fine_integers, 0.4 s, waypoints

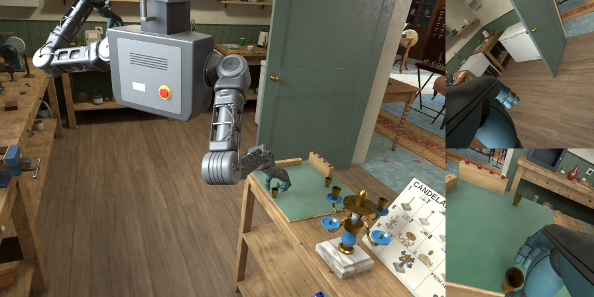R 242 -401 62, 15 10 -98, 52 -85 -1, 43, tips 15 17 125, 23 76 126, 6 76 125, -10 40 66. L 325 501 572, 0 0 -100, -100 0 0, 96, tips 15 12 123, 21 -106 124, 4 -106 125, -13 -107 122. Base. Camera -964 -666 861, 81 36 -46, 43 -90 6
24206,-40087,6223,-29602,-8316,-2582,4342,1542,1740,12453,2336,7601,12571,584,7563,12488,-993,4049,6561,32492,50118,57198,-22202,22213,18,9600,1503,1198,12309,2111,-10566,12424,400,-10619,12530,-1256,-10691,12154,0,0,0

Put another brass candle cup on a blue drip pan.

24496,-40045,4930,-29607,-8321,-2587,4347,1549,1749,12455,2333,7598,12573,582,7563,12484,-995,4063,6496,32483,50113,57195,-22206,22214,15,9600,1501,1195,12310,2112,-10563,12425,400,-10616,12531,-1257,-10692,12153,0,-3,0
